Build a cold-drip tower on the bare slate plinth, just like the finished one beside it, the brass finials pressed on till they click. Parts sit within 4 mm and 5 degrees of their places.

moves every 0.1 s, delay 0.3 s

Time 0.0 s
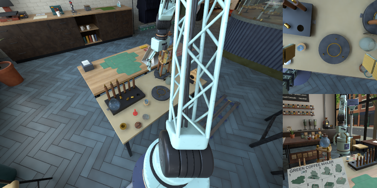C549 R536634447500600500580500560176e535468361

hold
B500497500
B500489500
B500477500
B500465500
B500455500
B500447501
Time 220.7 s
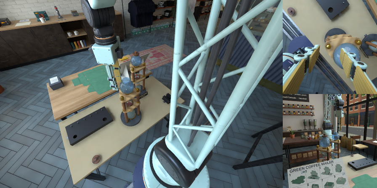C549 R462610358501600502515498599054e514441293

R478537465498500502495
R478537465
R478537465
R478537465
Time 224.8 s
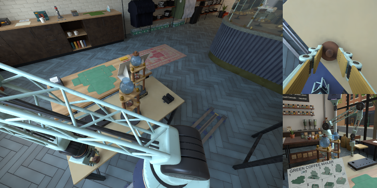C549 R414726285500600500515500599043e392526288

hold
R500499500
R501492501
R502482504
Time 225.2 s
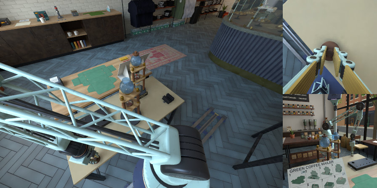C549 R414726285500600500515500599019e392526288

R506470510
R511463516
R514458522
R517456525
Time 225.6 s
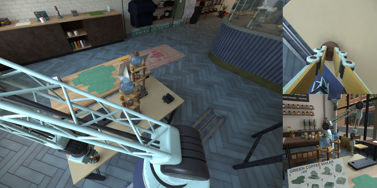C549 R415719287499600500515500599019e396518290

R518456528
R518457529
R518458529
R519457529
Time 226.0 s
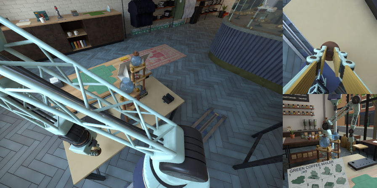C549 R422701297498600499515501599019e412499300

R519457530
R519458530
R518459529
R517458528
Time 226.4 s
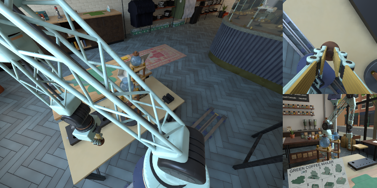C549 R430683309498600499515501599019e434480309

R516456529
R517456530
R519458530
R520459530
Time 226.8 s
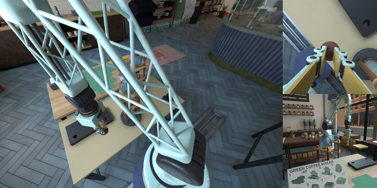C549 R437665321499600500515500599019e457464311

R519458531
R519458531
R519458530
R519458530
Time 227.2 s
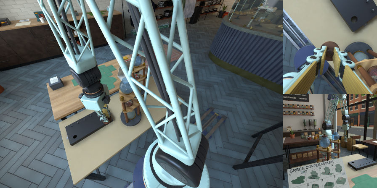C549 R445647333498600499515502599019e482453308

R519458530
R519458530
R519458530
R519458530
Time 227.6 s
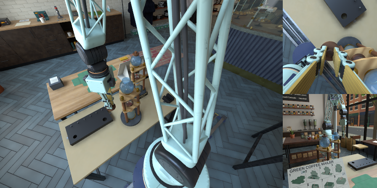C549 R453629346498600499515502599019e501445302

R519458530
R519458531
R520460532
R520463533
